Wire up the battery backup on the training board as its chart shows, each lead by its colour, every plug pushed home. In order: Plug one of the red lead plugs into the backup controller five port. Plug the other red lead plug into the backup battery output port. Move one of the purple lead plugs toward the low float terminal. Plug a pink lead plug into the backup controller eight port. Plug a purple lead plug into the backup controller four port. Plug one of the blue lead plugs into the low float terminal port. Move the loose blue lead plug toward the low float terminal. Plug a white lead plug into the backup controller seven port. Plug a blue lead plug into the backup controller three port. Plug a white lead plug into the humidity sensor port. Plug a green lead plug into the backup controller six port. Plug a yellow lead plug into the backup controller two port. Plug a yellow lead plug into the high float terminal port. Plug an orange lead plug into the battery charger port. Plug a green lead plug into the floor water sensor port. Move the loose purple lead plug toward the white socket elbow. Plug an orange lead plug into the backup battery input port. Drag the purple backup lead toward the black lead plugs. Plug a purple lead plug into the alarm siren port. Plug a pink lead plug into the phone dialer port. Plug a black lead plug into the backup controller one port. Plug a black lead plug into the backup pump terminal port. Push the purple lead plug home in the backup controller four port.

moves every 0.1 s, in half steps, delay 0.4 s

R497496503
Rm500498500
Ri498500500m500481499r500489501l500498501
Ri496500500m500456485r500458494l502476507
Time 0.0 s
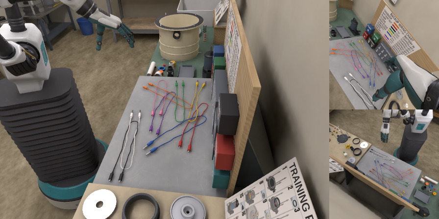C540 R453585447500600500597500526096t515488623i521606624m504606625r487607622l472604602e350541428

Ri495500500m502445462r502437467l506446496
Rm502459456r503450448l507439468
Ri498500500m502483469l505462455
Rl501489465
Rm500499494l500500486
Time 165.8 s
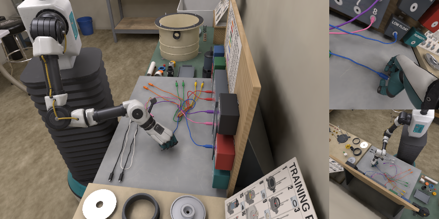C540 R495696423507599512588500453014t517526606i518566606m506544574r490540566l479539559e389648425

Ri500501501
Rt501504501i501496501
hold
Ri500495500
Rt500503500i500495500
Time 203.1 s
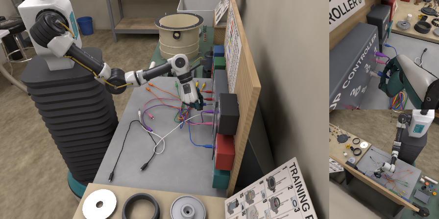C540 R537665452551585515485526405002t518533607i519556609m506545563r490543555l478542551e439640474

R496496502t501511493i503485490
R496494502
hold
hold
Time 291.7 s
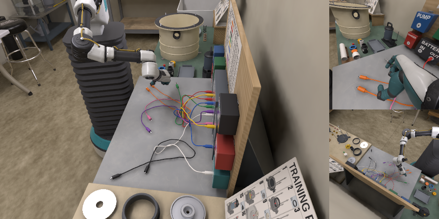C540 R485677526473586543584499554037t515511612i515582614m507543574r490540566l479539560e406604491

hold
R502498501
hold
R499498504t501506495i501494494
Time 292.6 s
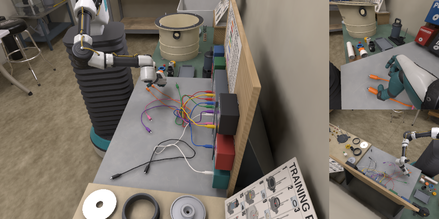C540 R479686535470584544582500557031t515514610i515578610m507543574r490540566l479539560e402616496

R491518519500494500500t500499500i500498500
R488520519499494502500t500499500
R490522518t500504499i500495499m500500499r500500499l500501499
R498520514498496499500t500503500i500499500m500500501r500501500
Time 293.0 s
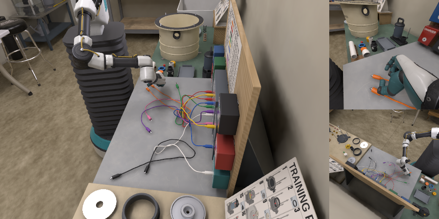C540 R477688537468584544581500559017t517525607i517570608m507543574r490540566l479539560e401618497

R505516510t500504499i500497499m499500500
R508510509500500500500t500501500i500502500m500500501r500500501l500500501
R508506509
R511506512
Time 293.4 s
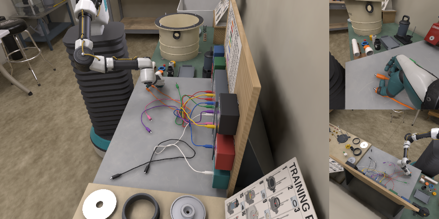C540 R475693541466584542579500562016t517524606i517567608m507543574r490540566l479539560e399625501

R512504513t499499501
R506504508
R502504501
R496508499
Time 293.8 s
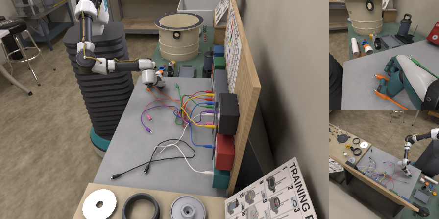C540 R477695542466584542578500562013t518527606i518566607m506543574r490540566l478539560e400629505

R497508500
R497506500
hold
R499504502
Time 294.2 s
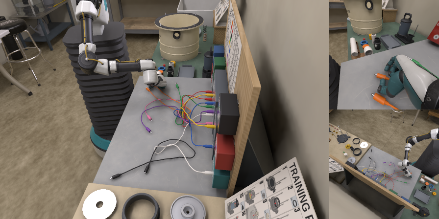C540 R478697543466584542578500562014t517526607i517567607m507543574r490540566l478539560e401632507

Ri499501501
Rt500505501i500496501
hold
Ri501495500
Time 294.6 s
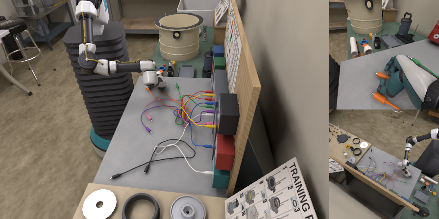C540 R478698543467584542578500562014t518526606i518567607m507543574r490540566l478539560e401633508

Ri500495500
Rt499502500i500495500
Ri500495501
Rt499503500i501496501
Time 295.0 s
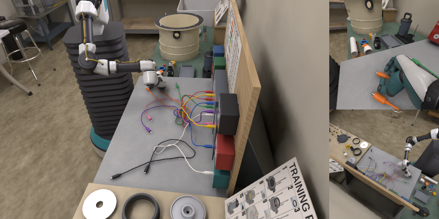C540 R478698543467584542578500562010t518529607i518565608m507543574r490540566l478539560e401633508

Rt499504500i501495501
Rt499504498i500496498l501500499
Rt500512494i502489494m500500497r500500497l501500498
Rt501520489i503482488l501500497
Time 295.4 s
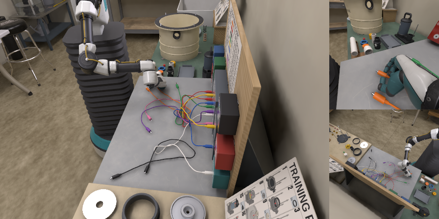C540 R478698543467584542578500562005t519531607i518559608m507543574r490540566l478539560e401633508

Rt502521488i504481488m500500497r500500497
Ri503481487m500500497r500500497l500500497
Rm500500497r500500497
Rm500500497r500500497l500500498
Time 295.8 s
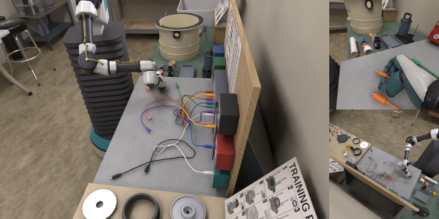C540 R478698543467584542578500562001t518534606i520557608m507543573r490540565l479539559e401633508

Rm500500497r500500497l501501498
hold
R500498500m500500497r500501497l500501498
R503474500499504502500
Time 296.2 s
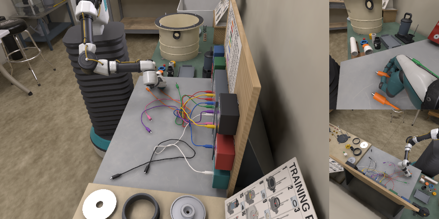C540 R478698544467584542578500562001t518534606i519557608m507543569r490540561l479540555e401633508

R511444502499510502500
R526422507495520503500t502516491i504484490m500501498r499501498l500501498
R536416510492528506500t501511494i502488493m500501498
R548420513492532509500t501509496i502490495m500501498
R558428513494534510500m500501499r500502499
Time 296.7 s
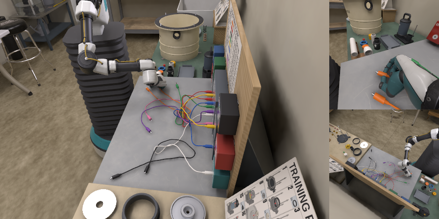C540 R478695543467584542579500561000t518535606i518557608m507543565r490541558l479541553e401631506

R572438512495536512500t503511495i497490494
R581446510495540512500t503513493i501488493
R596454512496548510500t503515491i502486491
R610460511498554511500t503517490i502484490
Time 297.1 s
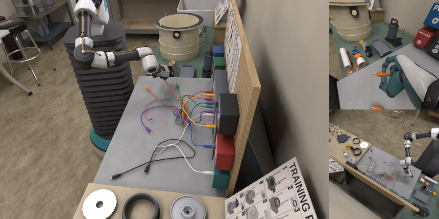C540 R487679545472585544589507544001t516534606i522557608m507545563r490542556l478542551e401620498

R615472511499558510500t503519489i504483489
R618482511501562508500t503520488i504481487
R608494510502564507500
R601498509502566504500
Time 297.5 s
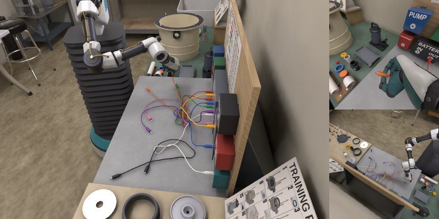C540 R504669547479584549598515516001t517534606i518557608m507545562r490543555l478542551e409630506

R590506507502568501500
R578512505501566498500
R564518503501566498500
R554520502500568497500
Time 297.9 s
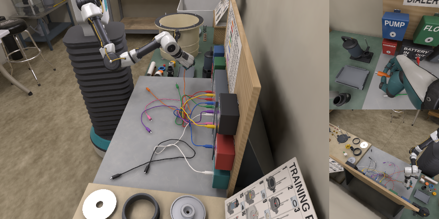C540 R529666549497583556594522473001t517534606i519557608m507545562r490543555l478542551e427643528

R541522504500566497500
R530526505498566499500
R519528503498566499500
R509530502498564499500
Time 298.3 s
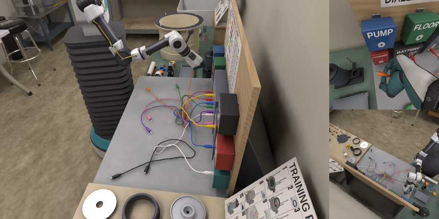C540 R545668549523581553572523434001t517534606i519557608m507545562r490543555l478542551e438647548

R497532503500562500500
R490534502503560503500
R490540499503558503500t504519489i504483489
R495544496503552503500t504517490i503484490
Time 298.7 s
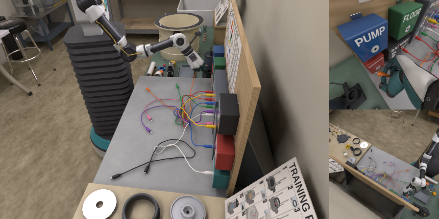C540 R553674549547581535530522407001t517534606i519557608m507545562r490543555l478542551e443647566

R508542497503534503500t503512493i502488493m500500499
R518530495t503509495i502491495
R515516498502504501500t501510495i500490494
R504502498t501512494i497488493m500500501
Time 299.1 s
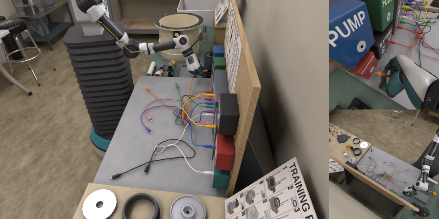C540 R552682548555581518496524403001t517534606i518557608m507545562r490543555l478542551e446645572

R499496502t501510495i500490494
hold
hold
hold
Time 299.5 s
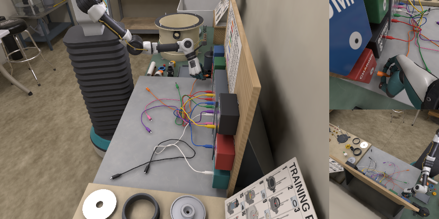C540 R555688547556582513485526405002t517534606i520557608m507545561r490543555l478542551e451641573

hold
hold
hold
hold
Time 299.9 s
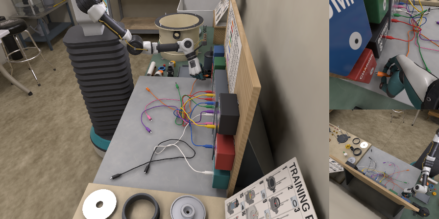C540 R555687547556582513485526405001t516534606i520557608m507545563r490543555l478542551e451641573

hold
R500496503500508500500
R503498503499516502500
R505498504499520502500
R502498504497520503500
R500496503499514502500
hold
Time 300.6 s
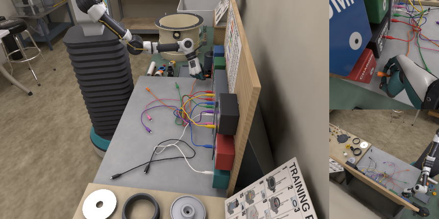C540 R555687547556582512483526405001t516534606i520557608m507545563r490543555l478542551e452640573

hold
hold
hold
hold
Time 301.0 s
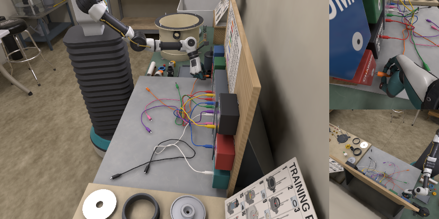C540 R556688547556583504471524407002t516534606i520557608m507545563r490543555l478542551e457636575

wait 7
R499498502
R502498501
R504496501
R506496500
R506496500
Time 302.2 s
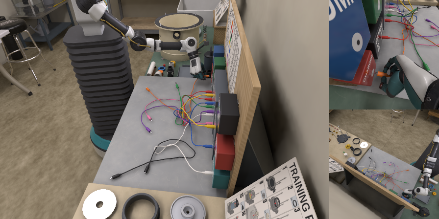C540 R556688547556583504470524408002t516534606i520557608m507545563r490543555l478542551e457636575

R506496500
R504496501
R504494501
Rt503511494i501489494
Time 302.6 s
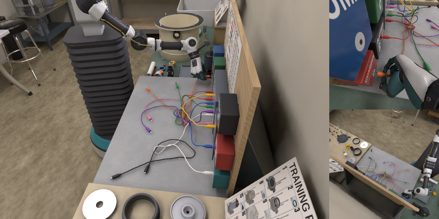C540 R557688546556583504470524408002t516534606i520557608m507545563r490543555l478542551e458635575

Rt503513493i501487493
Rt503515492i501485491
Rt504517490i501484489
Rt504519489i502482488
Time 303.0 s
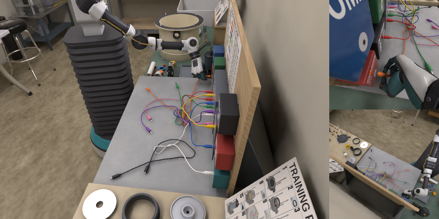C540 R558688546556583504470524408001t516534606i520557608m507545563r490543555l478542551e459634575

Rt505521487i504480487
R500492503
R502486504
R507486504
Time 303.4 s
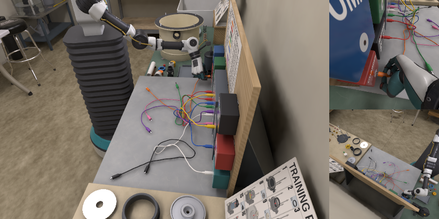C540 R558688546556583504470524408001t515534606i519556608m507545563r490543555l478542551e459633575

R511488502500500500500
R516490500
R518490500
R524490500
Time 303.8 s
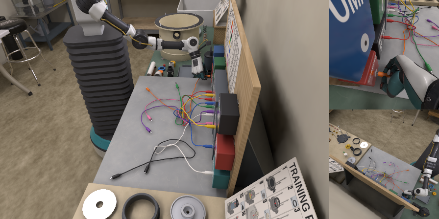C540 R558687547556583504470524408001t515535606i518556608m507545563r490543555l478542551e459633575

R527490500
hold
R521488500
hold
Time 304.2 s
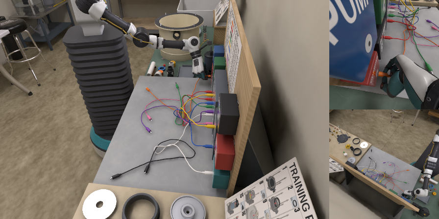C540 R559687546555583504470524408001t514535606i518557608m507545563r490543555l478542551e462631575

hold
R505488504
R489488506
R488488505500500500500
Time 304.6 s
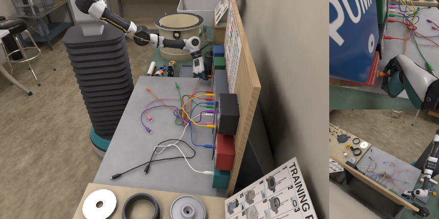C540 R560688546555583504469524408000t512536605i518557608m507545563r490543555l478542551e463628575

R492488503500502503500
R499488502
R507490501500500500500
R513490498
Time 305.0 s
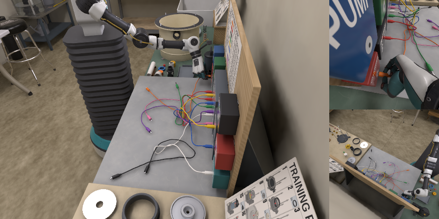C540 R559687546556583504470525408001t514535606i518557609m507545563r490543555l478542551e461632575

R518490497
R522492496
R524490497
R520490499
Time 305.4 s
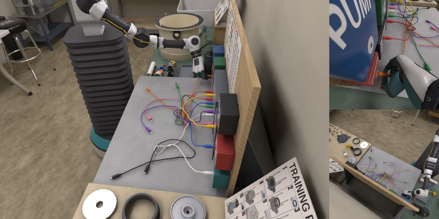C540 R560687547554584504469524408001t513535606i518557609m507545563r490543555l478542551e462631576

hold
R516492500
hold
hold
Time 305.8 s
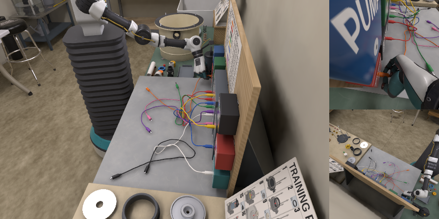C540 R561687546554584504469524408000t511536605i518557609m507545563r490543555l478542551e465627575

R507494501500500500500t509520489
R499496502t507511496i503488493m500499503r500499502l500499501
R495496503t504494505i499508502m500498507r500499504l501498505
R495494503t503478507i496523505m500499506r500498508l500499506
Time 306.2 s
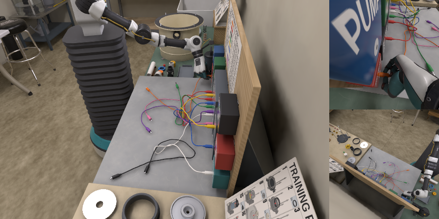C540 R561687546554584503469524408000t511536605i518557609m507545563r490543555l478542551e465626575

R495492503t501475506i492527504m500499508r500499506l501498507
R486492504t499484502i495519502r500499503
R479478503500498500500t500493500i498506500r500500503
R475466502500492500500t500498500l500500501
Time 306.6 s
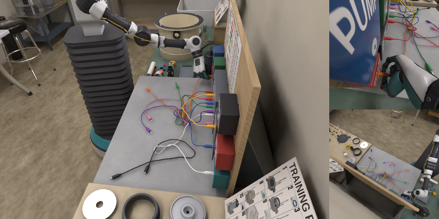C540 R561686546555584504469524408003t515533608i522560610m507544567r490542558l479540554e464628575

R473452495497480500500i500499500r500500502
R475444486497466500500
R484444476497454500500
R492448469499446502500
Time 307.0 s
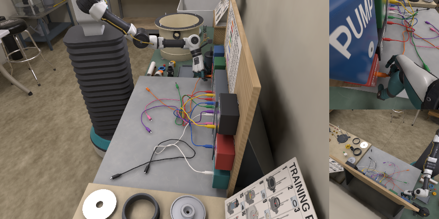C540 R558684546554584504470524408036t515512612i515583614m507543574r490541564l479539559e461632575

R499456465499442502500
R500464463497440500500
R498474463497436500500
R491480465497434500500
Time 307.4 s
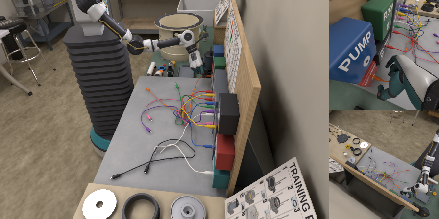C540 R554674543551584517494523403037t515511612i515583614m507543574r490541566l479539560e453640571

R480486469497432500500
R470490474497432497500
R455492479495432496500
R441496483494432495500
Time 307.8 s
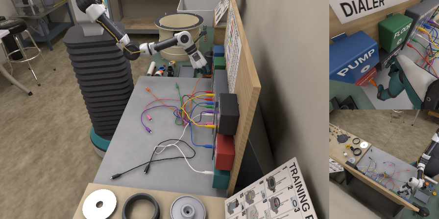C540 R554668536539585536536522409037t515511612i515583614m507543574r490541566l479539560e449642558

R428500485495434493500
R423504488498438490500
R419510490499440489500
R420516491501444487500
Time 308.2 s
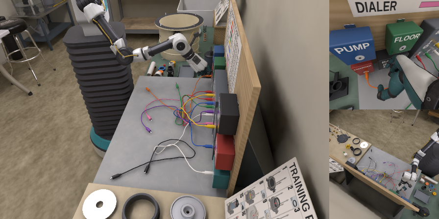C540 R547667531520586547574518435037t515511612i515583614m507543574r490541566l479539560e442642540

R420526494502448486500
R428536498503454487500
R436552500506462490500
R449562503505470491500
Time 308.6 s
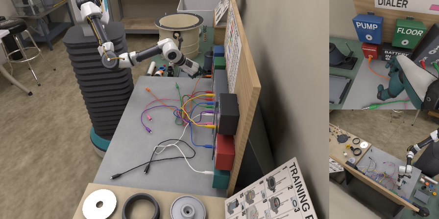C540 R531669528505586550596511473037t515511612i515583614m507543574r490541566l479539560e427638521

R466560505504482495500
R482548508503492497500
R493528508
hold
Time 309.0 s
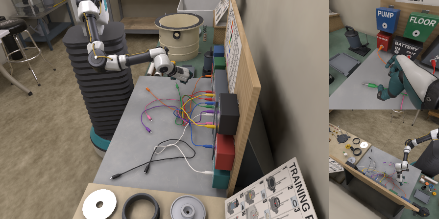C540 R517677528496585553600502504037t515511612i515583614m507543574r490541566l479539560e415631508

R499498502
hold
hold
hold
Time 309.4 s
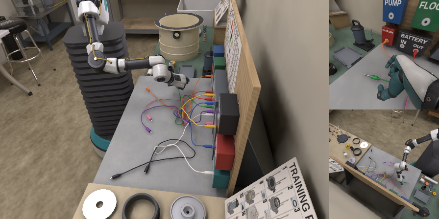C540 R513686529495584554600500509037t515511612i515583614m507543574r490541566l479539560e413633509

R499500510t502512494i501488494
R498504517500498500500
R497508521500496500500t502510495i502490495
R498510520500496500500t501503498i501495499
R498514520500496500500
R497518521500496500500i500498500
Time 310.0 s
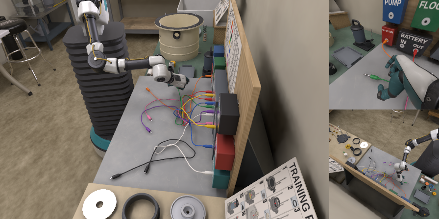C540 R513686529495584554600500509032t515514611i515579612m507543574r490541566l479539560e413633510

R497522521498496499500t500503500
R498524520500496500500t500502500
R499524513t500502500i501496499l500500499
R499524507t500501500i500499500l501500500
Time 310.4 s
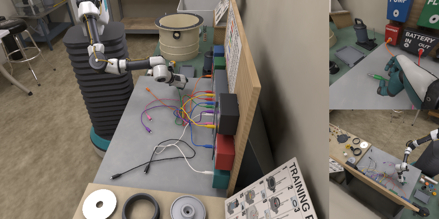C540 R513689533493584554599500512017t517523606i517568608m507543574r490541566l479539560e413636513

R497522503i500501500
R499516502
hold
R499504502
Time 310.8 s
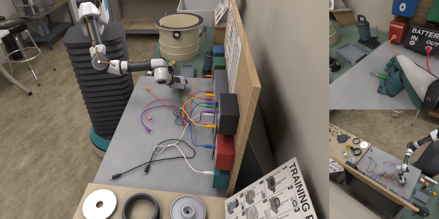C540 R512694536492584554599500515014t517526606i517567607m507543574r490541566l479539559e414640517

R499504502499500502500l499500500
Rr500499501
Rt499500501
Rt499505501i500496501
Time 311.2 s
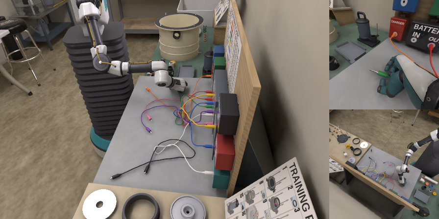C540 R512698536492584554599500515014t518526606i517567607m507543574r490541566l479539559e415641519

R499502502500500500500l501500500
Ri500496500r500501500
Rt499503500i500495500
Ri500495500
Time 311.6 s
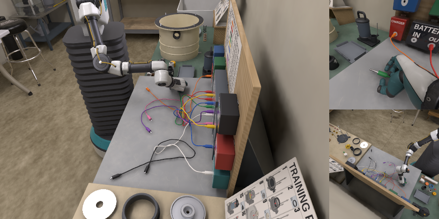C540 R512698536492584553599500515014t518526606i518567607m507543574r490540566l478539560e415641519

Ri500495500
Rt499503500i500495500
Ri500495500
Rt499500500i500499500
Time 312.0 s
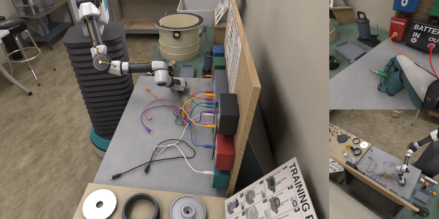C540 R512698536492584553599500515007t518530607i518563608m507543574r490540566l479539560e415641519

R499504502t500508496i501492496m500501499r500500498l500501499
Rt501516492i503486491m500500497r500500497l500500497
Rt502521488i504481487m500500497
Ri504482488m500500497r500500497l501500497
